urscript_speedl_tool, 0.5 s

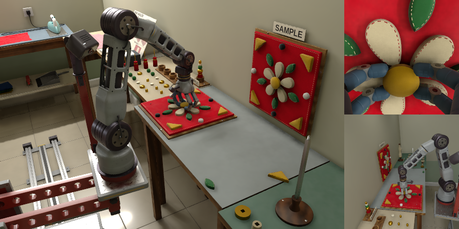R 26 731 1345, 0 100 1, -67 0 74, 31, tips 18 -24 129, 18 23 128, -18 23 128, -18 -24 128. Base. Camera 756, -3 50 87, 100 5 0

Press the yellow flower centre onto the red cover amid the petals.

speedl(in_tool([-0.001, 0.000, -0.025, 0.01, 0.00, 0.00]), a=5)
rq_move(219)
set_thumb([0.000, -0.012, 0.005])
set_index([0.000, 0.018, 0.008])
set_middle([0.000, 0.018, 0.007])
set_ring([0.000, -0.020, 0.008])
set_base([0.000, 0.000, 0.000])
